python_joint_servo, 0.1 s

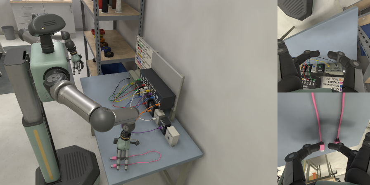R joints 105 69 -135 113 -74 -1 -128, 330 -437 26, -26 -10 -96, -17 -98 15, 19, tips 0 -19 129, 23 102 129, 0 18 131, -23 101 130. L joints 88 125 -92 137 -67 10 -18, 266 441 155, 28 -27 -92, 52 85 -9, 18, tips 0 19 129, 23 -101 131, 0 -17 130, -23 -96 135. Torso joints 742. Base. Camera 99 -1102 1020, 36 73 -59, 92 -39 8
right.servo_j([1.826, 1.199, -2.355, 1.970, -1.294, -0.024, -2.234])
right.gripper.move(0.019)
right.move_thumb(0.000, -0.019, 0.129)
right.move_index(0.023, 0.102, 0.129)
right.move_middle(0.000, 0.018, 0.131)
right.move_ring(-0.023, 0.101, 0.130)
left.servo_j([1.544, 2.188, -1.613, 2.392, -1.177, 0.174, -0.307])
left.gripper.move(0.018)
left.move_thumb(0.000, 0.019, 0.129)
left.move_index(0.023, -0.101, 0.131)
left.move_middle(0.000, -0.017, 0.130)
left.move_ring(-0.023, -0.096, 0.135)
torso.move(0.742)
base.move(0.000, 0.000, 0.000)

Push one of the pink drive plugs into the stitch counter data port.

right.servo_j([1.825, 1.201, -2.356, 1.972, -1.293, -0.027, -2.235])
right.gripper.move(0.017)
right.move_thumb(0.000, -0.018, 0.128)
right.move_middle(0.000, 0.016, 0.130)
right.move_ring(-0.023, 0.103, 0.129)
left.move_thumb(0.000, 0.018, 0.128)
left.move_index(0.023, -0.103, 0.128)
left.move_middle(0.000, -0.017, 0.131)
left.move_ring(-0.023, -0.101, 0.131)
